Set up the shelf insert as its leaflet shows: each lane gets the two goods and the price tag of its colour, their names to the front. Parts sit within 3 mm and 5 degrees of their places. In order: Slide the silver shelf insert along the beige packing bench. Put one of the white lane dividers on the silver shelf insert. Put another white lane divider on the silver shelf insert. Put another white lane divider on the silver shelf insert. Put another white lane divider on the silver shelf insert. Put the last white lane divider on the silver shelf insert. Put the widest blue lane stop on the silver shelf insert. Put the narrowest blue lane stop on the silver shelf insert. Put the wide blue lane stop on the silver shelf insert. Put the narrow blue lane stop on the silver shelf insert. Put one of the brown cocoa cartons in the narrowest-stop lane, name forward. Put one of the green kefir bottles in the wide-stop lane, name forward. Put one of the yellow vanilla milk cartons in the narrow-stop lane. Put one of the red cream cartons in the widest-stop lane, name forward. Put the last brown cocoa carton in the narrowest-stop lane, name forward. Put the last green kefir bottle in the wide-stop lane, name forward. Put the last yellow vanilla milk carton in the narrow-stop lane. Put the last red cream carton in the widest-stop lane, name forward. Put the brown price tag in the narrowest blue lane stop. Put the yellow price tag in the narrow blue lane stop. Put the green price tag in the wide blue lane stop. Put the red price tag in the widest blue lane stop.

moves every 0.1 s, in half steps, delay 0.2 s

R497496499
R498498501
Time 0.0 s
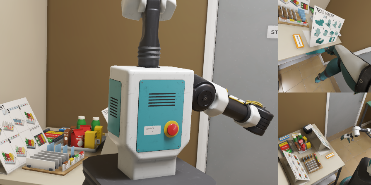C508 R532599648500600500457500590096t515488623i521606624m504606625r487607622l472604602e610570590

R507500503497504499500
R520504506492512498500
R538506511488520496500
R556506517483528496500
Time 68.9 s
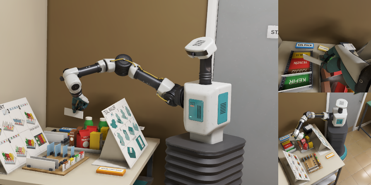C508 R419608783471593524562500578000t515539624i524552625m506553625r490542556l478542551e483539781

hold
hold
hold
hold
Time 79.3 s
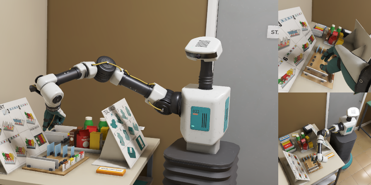C508 R403608666465593512529499596015t515532625i524562625m507562625r490541566l479539560e463540690

R507574500498500501500
R506568501
R507556503
R507546503
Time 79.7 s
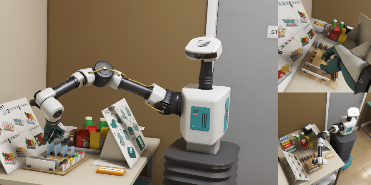C508 R403625665464593512529499596015t515532625i524562625m507562625r490541566l479539560e461547685

R506526501
R503506501498500501500
R503494501
hold
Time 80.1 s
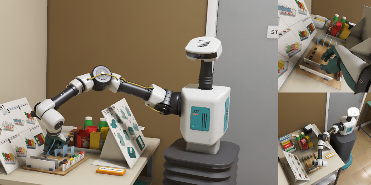C508 R404634666464593512529499596015t515532625i524562625m507562625r490541566l479539560e460550683

hold
hold
R503518501
R503538501
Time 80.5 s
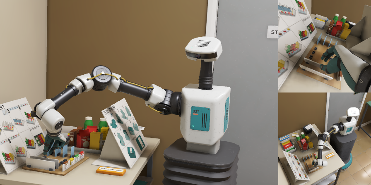C508 R404634665464593512529499596015t515532625i524562625m507562625r490541566l479539560e460549684

R503540501
R503530501
R503516501
hold
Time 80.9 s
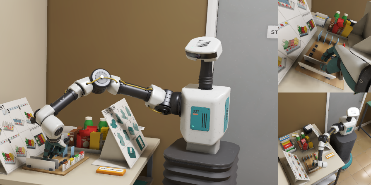C508 R404641665464593512529499596015t515532625i524562625m507562625r490541566l479539560e459553681

hold
R504494502
Rt500506500i499495500m500495500
hold
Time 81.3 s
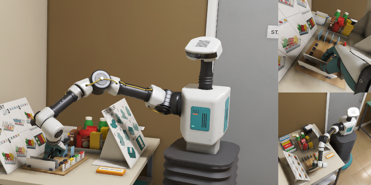C508 R404643665464593512529499596015t515532625i524562625m507562625r490541566l479539560e459554680

Rt500506500i500495500m500495500
Rt500506500i500495500m500495500
Rt500506500i500495500m500495500
Rt500502500i500494500m500499500
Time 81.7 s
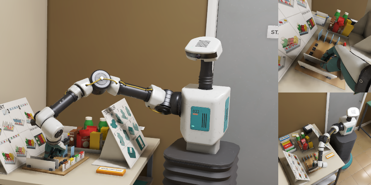C508 R404643665464593512529499596003t515538625i524557626m507556625r490541566l479539560e459554680

Rt500510496i499496498m499497498l500500499
Rt501519492i498493496m499493496r500500497l500500497
Rt502525489i497491495m499490495
Rr500500497l501500497
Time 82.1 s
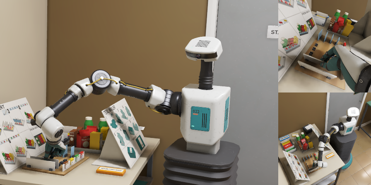C508 R404643665464593512529499596000t515539625i524554626m506554625r490541566l479539559e459554680

Rt503521491m499490495r500500497l501501498
Rl501501498
Rr500500497l500500498
R503492501
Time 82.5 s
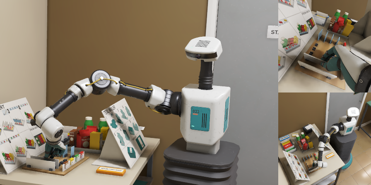C508 R404643665464593512529499596000t515541624i524555625m506554625r490541561l479540555e459554680

R502472503r500501497l500500498
R502448503500498500500
R498422504502496499500
R492406505503496498500i498489495r500501498l500501498
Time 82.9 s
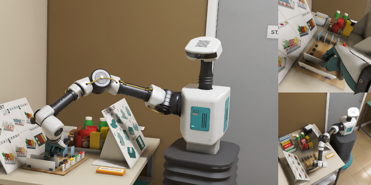C508 R404640665464593511529499596000t515541624i524555626m506554625r490541558l478540553e459553681

R487398506502494499500
R485398507498494501500
R488408508497496502500
R491424508497496502500
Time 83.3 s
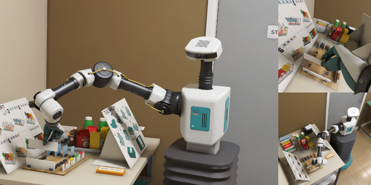C508 R401621666465593511525498597000t515541624i524554625m506554625r490542556l478541551e461546687

R496454505
hold
R503496501500500500500
hold
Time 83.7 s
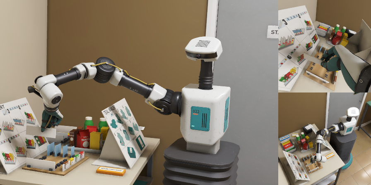C508 R399608667464593508523501597000t515541624i524554625m506554625r490542556l478541551e462541692

B499500499
R504496502 B495499489
B487497473
B478495456
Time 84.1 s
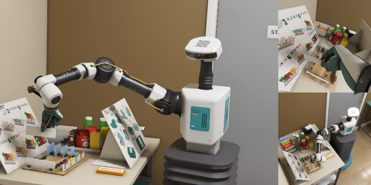C508 R399608668464593508523501597000t515541624i524554625m506554625r490542556l478541551e463541693

B473493446
B472493444
B476495452
B483497466
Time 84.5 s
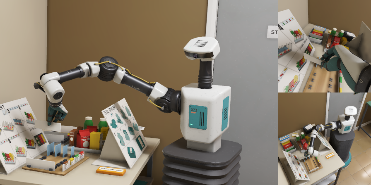C508 R400608703465593512536501593000t515541624i524554625m506554625r490542556l478541551e465541716

B493498484
B495497487
B488494474
B479490456
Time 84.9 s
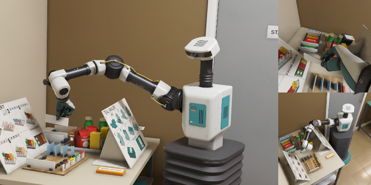C508 R404608726466593516545501589000t515541624i524554625m506554625r490542556l478541551e471540736

B474488446
B473488445
B477489453
B486493471
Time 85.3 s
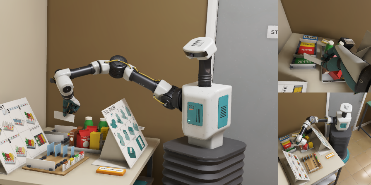C508 R409608760469593520556501583000t515541624i524554625m506554625r490542556l478541551e477541757

hold
hold
hold
hold
